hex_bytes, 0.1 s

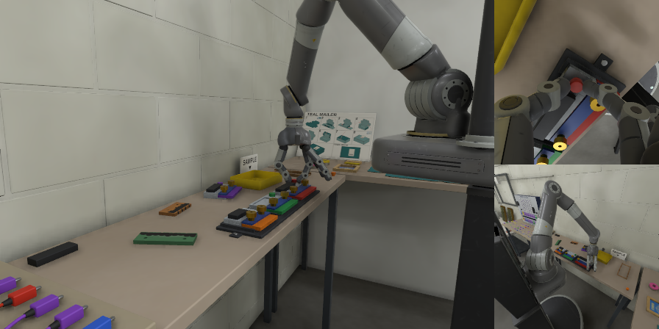R 166 235 1132, 3 100 0, 100 -3 4, 15, tips 0 -21 175, 30 111 168, 0 17 178, -30 110 167. Base. Camera 1085, 0 17 99, 100 -1 0

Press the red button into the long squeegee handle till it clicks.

8117FB800800800800FEF800800800800800800800800800800800800800800800
